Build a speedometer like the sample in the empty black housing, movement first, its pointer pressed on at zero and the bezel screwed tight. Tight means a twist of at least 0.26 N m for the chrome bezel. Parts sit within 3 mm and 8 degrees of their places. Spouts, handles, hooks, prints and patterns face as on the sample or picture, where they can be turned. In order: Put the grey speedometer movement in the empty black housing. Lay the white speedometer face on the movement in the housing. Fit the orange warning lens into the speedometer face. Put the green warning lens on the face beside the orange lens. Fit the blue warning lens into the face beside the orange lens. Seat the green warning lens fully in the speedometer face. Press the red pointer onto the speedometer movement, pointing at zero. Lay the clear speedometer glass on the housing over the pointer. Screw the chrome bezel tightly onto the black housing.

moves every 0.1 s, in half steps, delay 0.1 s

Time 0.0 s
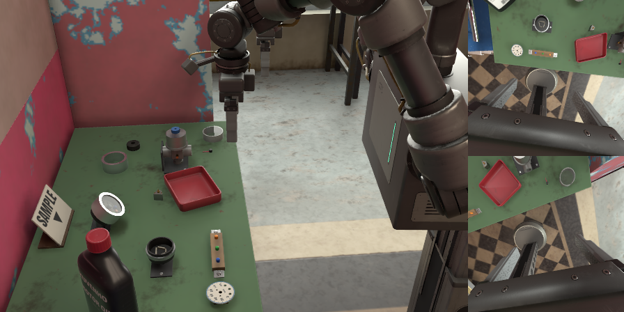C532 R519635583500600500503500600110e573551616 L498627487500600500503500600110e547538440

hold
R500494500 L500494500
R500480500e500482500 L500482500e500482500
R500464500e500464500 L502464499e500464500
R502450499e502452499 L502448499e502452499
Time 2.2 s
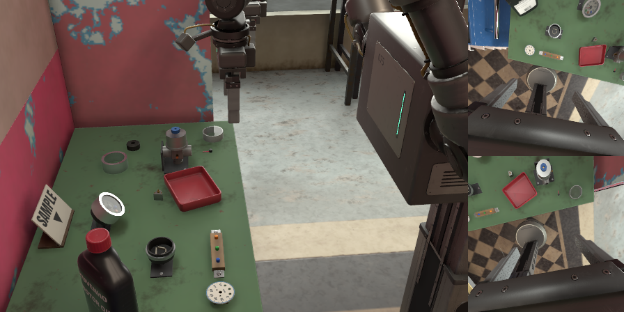C532 R503617568500600500488500599110e551534608 L497610469500600500487500599110e552520430

B505500543
B503500524
R506500508 L506498508
R506500510 L505498511
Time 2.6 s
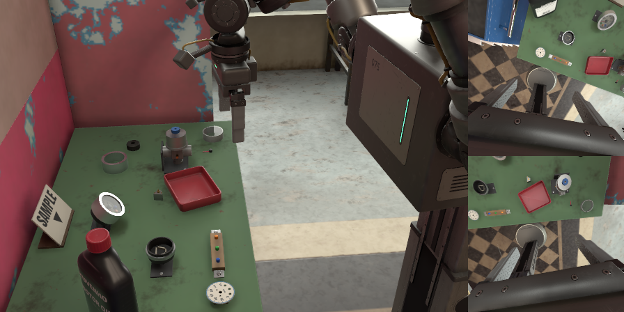C532 R495617557500600500479500598110e540533602 L497610458500600500479500598110e556520425

hold
L498500501
hold
hold
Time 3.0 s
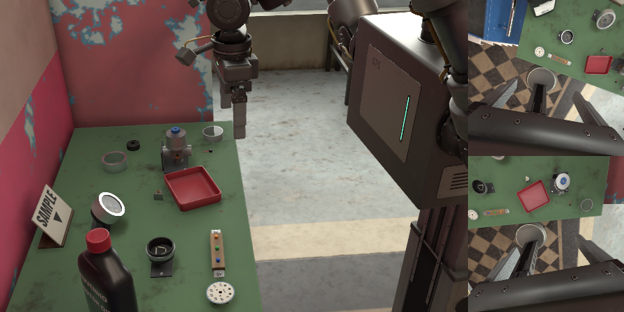C532 R496617559500600500479500598110e540534603 L498610460500600500479500598110e556520425

hold
hold
hold
hold
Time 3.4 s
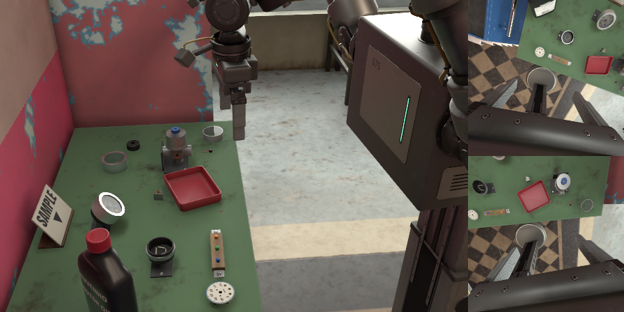C532 R496617559500600500479500598110e540533603 L497610460500600500479500598110e556521425

hold
R500500500
R498498505498504501500
R496498517496506502500
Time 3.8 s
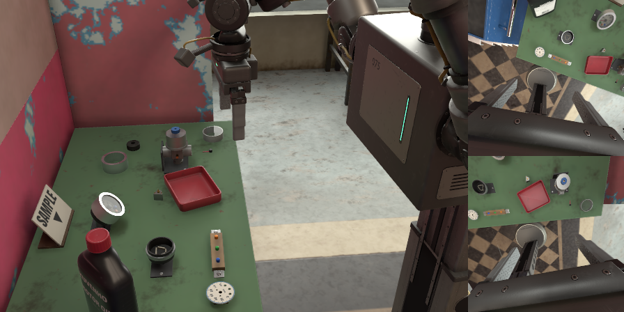C532 R496617559500600500479500598110e540534603 L497610459500600500479500598110e556521425

R494498526493510505500e521510524
R493498535492514506500e528512532
R494498544489516505500e533518538
R495502550487518505500e534528546
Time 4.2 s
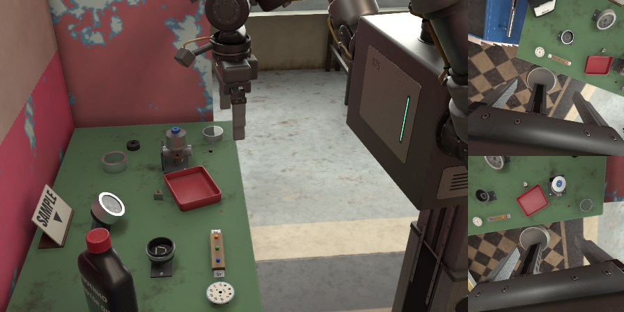C532 R494617564497600495487505599110e544536608 L497610460500600500479500598110e556521425

R492506555485522506500e539536553
R492512560483524505500e541544557
R494520563481524506500e543552558
R495530562478524505500e542562561
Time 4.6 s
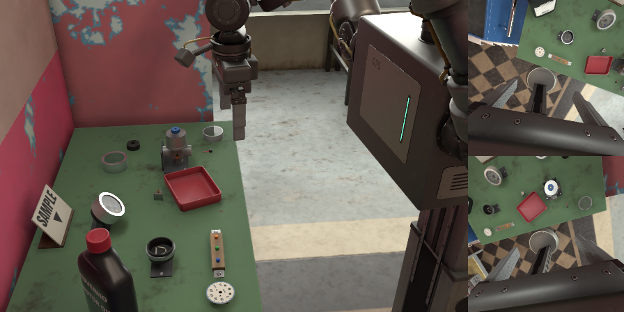C532 R492619577491598483504518598110e554545622 L497610460500600500479500598110e556520425

R496540560477524503500e538574560
R495550552477524501500e533584558
R495560541474520500500e525594555
R494570528473518498500e516600550
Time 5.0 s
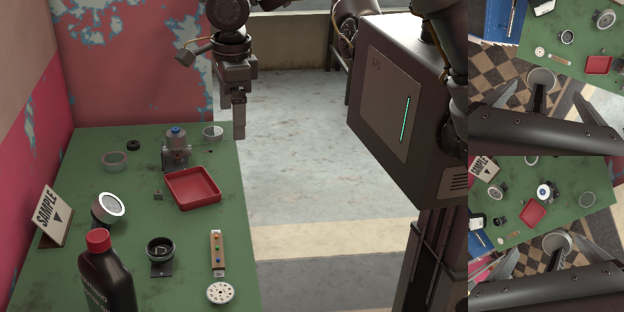C532 R492627587487594469518533593110e559558631 L498610460500600500479500598110e556521425

R490582513472514496500e502610542
R487590495472510494500e490614532
R484594476474506494500e476614521
R481594458475500493500e463610511
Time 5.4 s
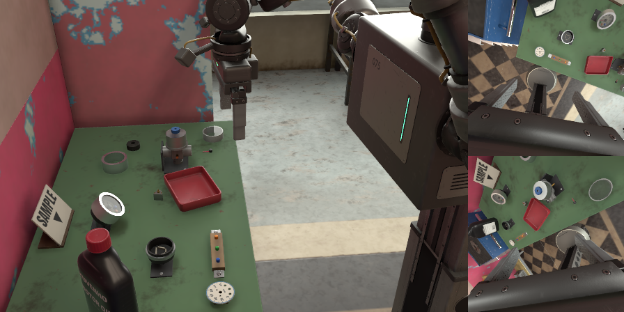C532 R490644589486586452527550582110e560580640 L497610460500600500479500598110e556521425

R477596438479496491500e444608499
R474590420481490491500e431602490
R473584407485486491500e419586477
R473576398491482493500e408576465
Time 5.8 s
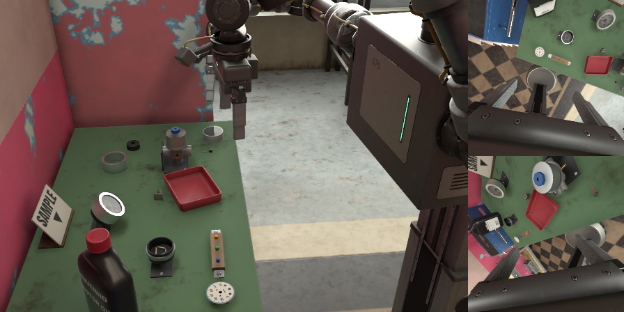C532 R485663576494579439527561575110e550602640 L497610460500600500479500598110e556520425

R474564394498476494500e402556452
R478558394502474495500e401542443
R478546399506472500500e399520438
R479540407512472502500e401502433
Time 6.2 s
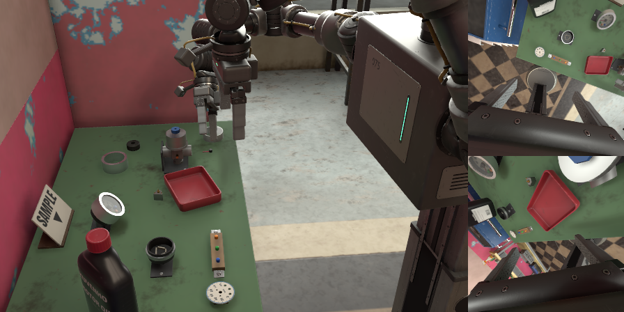C532 R480676555507578437517561577110e530614631 L497610460500600500479500598110e556520425

R479532418517470504500e405488427
R476524432520472507500e409472425
R476516447523472508500e417462424
R472510464526474511500e428448426
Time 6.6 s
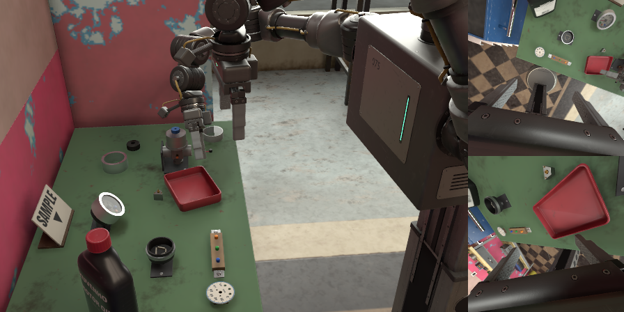C532 R474683538517586452496550587110e507611612 L497610460500600500479500598110e556521425

R469504476529476512500e435444425
R464498487529480514500e447440429
R462492496530482516500e457438438
R461486505528484516500e468438444
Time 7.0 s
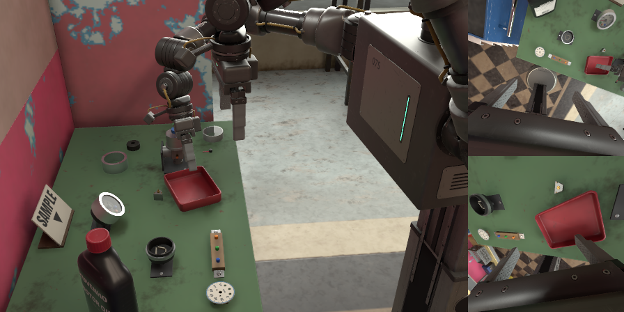C532 R467683534515595472478530593110e496599598 L497610460500600500479500598110e556521425

R460480512526486515500e475440445
R461478516523490514500e482444451
R464478517522492512500e487452458
R468478517520492511500e491456463
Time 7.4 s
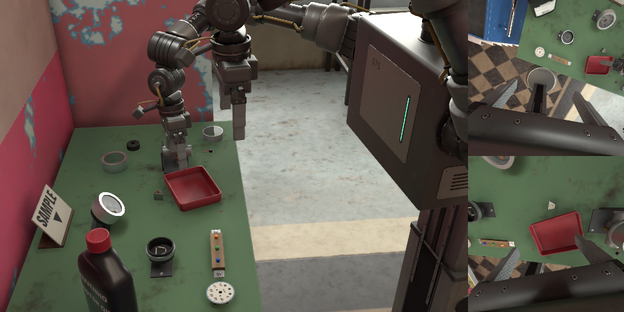C532 R459679537506599490468512594110e492587588 L497610460500600500479500598110e556520425

R474480515517494510500e494464470
R481484512512496508500e497472477
R488488507509498505500e498480486
R492492506
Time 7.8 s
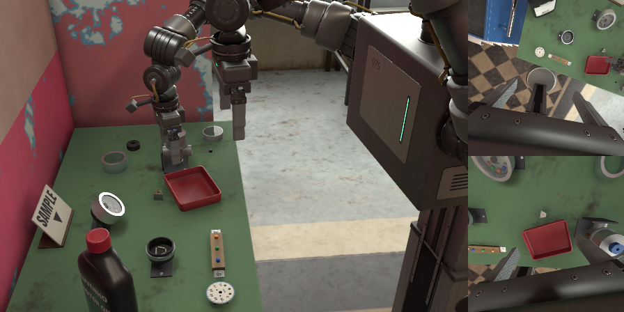C532 R455676540501600499465501594110e491581583 L497610460500600500479500598110e556521425

hold
hold
hold
R499504498500486500460 L509500490500498500500
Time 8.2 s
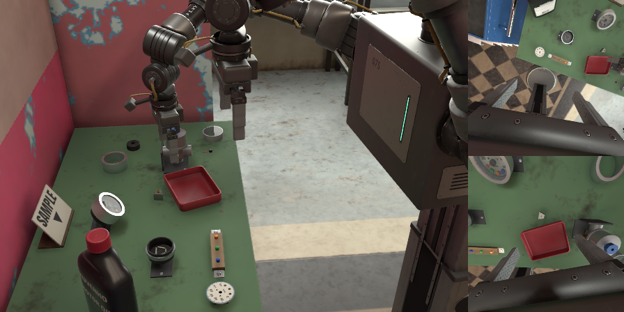C532 R454675540500600500465500594110e491581582 L497610460500600500479500598110e556520425

R498508496500468500460 L517500478500496500500e508498471
R496514495500442500460 L531498459500492500500e511496443
R491520493501422502460e494514492 L544500443500490500500e514496423
R489524494501410502460 L551500434500490500500e515498411
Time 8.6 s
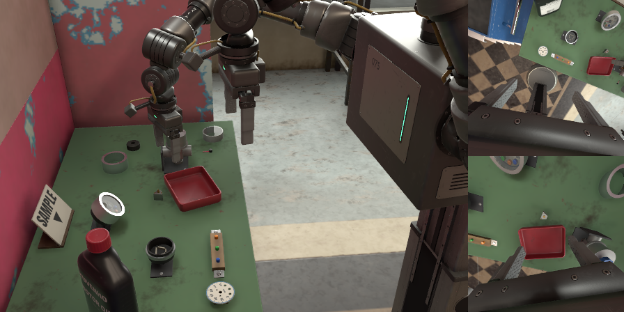C532 R453677540500600500440500580078e490581581 L502610454500600500476500597110e557520419

R489526494500406500463e492522490 L551500434500490500500e516506407
R489524494500406500500e492520490 L550500436500488500500e519508414
R489526494500404500500e493518488 L548500439499488498500e523510419
R487526495500402500500e493520488 L550498438499488498500e526512420
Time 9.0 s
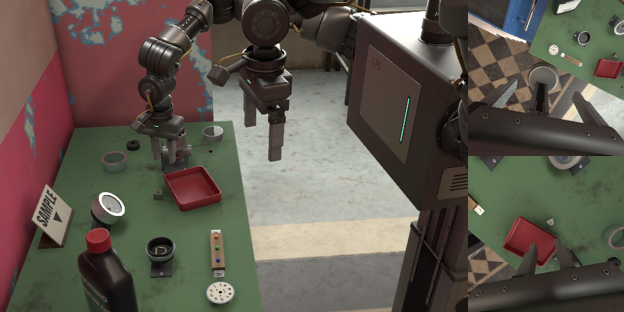C532 R450683538500600500402500518034e488586578 L513610439500600501467499594110e562521397

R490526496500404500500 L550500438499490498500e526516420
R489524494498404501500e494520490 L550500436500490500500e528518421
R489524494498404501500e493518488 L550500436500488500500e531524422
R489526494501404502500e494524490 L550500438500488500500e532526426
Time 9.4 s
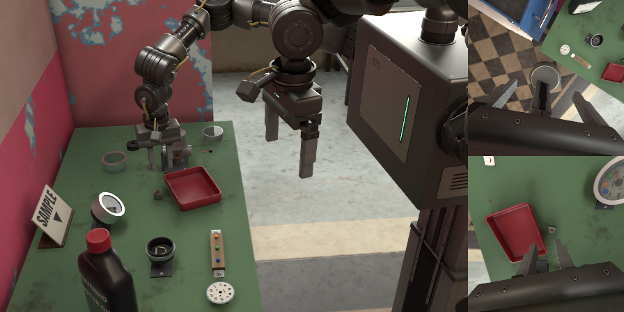C532 R448688537501600499408500460034e487589576 L522610428500600501461499592110e567524384

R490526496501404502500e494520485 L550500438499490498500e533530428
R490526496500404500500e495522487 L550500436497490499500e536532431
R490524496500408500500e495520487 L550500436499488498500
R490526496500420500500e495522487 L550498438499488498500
